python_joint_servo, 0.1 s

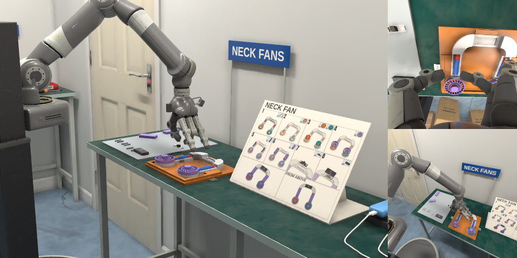R joints 24 42 -41 102 20 57 8, 379 -455 882, 0 -1 -100, -26 -97 0, 32, tips 0 -28 158, 30 116 164, 0 27 160, -30 117 163. Torso joints 740. Camera -984 -1646 1378, 75 62 -24, 64 -77 1
arm.servo_j([0.425, 0.741, -0.707, 1.774, 0.356, 0.997, 0.145])
arm.gripper.move(0.032)
arm.move_thumb(0.000, -0.028, 0.158)
arm.move_index(0.030, 0.116, 0.164)
arm.move_middle(0.000, 0.027, 0.160)
arm.move_ring(-0.030, 0.117, 0.163)
torso.move(0.740)

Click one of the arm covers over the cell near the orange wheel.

arm.servo_j([0.330, 0.720, -0.712, 1.798, 0.344, 0.997, 0.215])
arm.gripper.move(0.035)
arm.move_thumb(0.000, -0.030, 0.158)
arm.move_index(0.030, 0.121, 0.161)
arm.move_middle(0.000, 0.028, 0.160)
arm.move_ring(-0.030, 0.122, 0.159)
